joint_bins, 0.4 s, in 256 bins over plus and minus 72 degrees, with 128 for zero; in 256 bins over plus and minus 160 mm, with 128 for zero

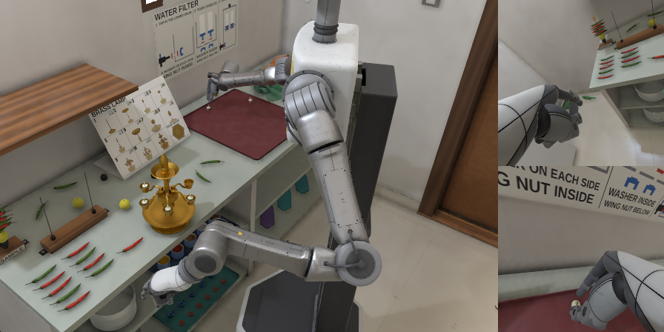R joints 15 45 -12 52 25 -36 69, 595 -724 77, 27 16 -95, 46 -89 -2, 8, tips 16 33 134, 17 67 135, 7 47 80, -11 43 71. L joints -31 39 19 126 39 -63 12, 344 561 204, 0 0 -100, -99 -17 0, 0, tips 27 -85 102, 31 -119 131, 6 -43 70, -11 -41 64. Torso joints 915. Base. Camera 26 1246 1189, 14 -79 -60, -98 -20 2

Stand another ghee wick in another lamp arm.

141 124 123 100 137 142 117 20 128 128 128 128 128 128 128 128 128 128 128 128 128 128 128 128 128 128 128 0 128 128 128 128 128 128 128 128 128 128 128 128 128 128 128 128
